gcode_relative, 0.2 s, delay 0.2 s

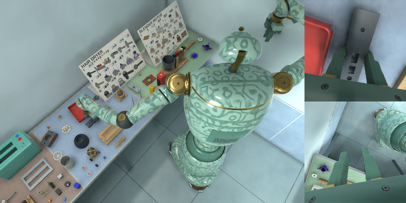R 399 -278 1162, 0 0 -100, -100 1 0, 25. L 72 749 815, 0 -1 -100, -65 -76 1, 33. Base. Camera -517 327 2029, 50 4 -86, 1 -100 -4

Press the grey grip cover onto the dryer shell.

T2 G91 G1 X0.0 Y0.0 Z25.6 A0.0 B0.0 C0.0 S23.1
